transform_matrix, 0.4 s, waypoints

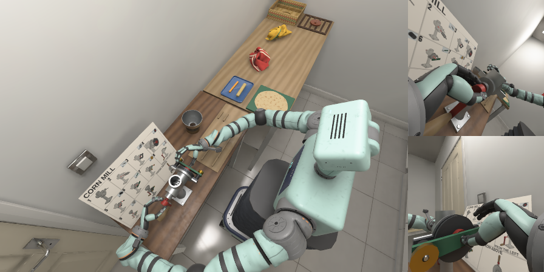R 494 164 190, -6 94 -33, 76 26 60, 52, tips 13 7 104, 18 72 105, 3 72 105. L 469 356 176, -50 -87 0, -87 50 -1, 22, tips 15 -24 104, 18 -56 105, 3 -60 105. Base. Camera 244 391 982, 27 -43 -86, -85 -53 0
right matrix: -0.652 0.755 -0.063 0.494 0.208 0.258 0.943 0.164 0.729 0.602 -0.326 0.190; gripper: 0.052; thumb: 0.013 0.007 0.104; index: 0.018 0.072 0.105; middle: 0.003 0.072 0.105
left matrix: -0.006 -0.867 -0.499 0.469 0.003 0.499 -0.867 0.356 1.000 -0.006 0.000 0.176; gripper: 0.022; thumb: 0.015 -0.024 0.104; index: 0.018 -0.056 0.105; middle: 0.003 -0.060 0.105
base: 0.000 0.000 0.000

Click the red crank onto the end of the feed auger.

right matrix: -0.653 0.755 -0.056 0.495 0.210 0.252 0.945 0.167 0.728 0.605 -0.323 0.191; gripper: 0.037; thumb: 0.013 0.018 0.104
left matrix: -0.113 -0.813 -0.571 0.470 0.000 0.574 -0.819 0.357 0.994 -0.093 -0.065 0.173; gripper: 0.006; thumb: 0.014 -0.028 0.103; index: 0.017 -0.050 0.103; middle: 0.004 -0.051 0.102
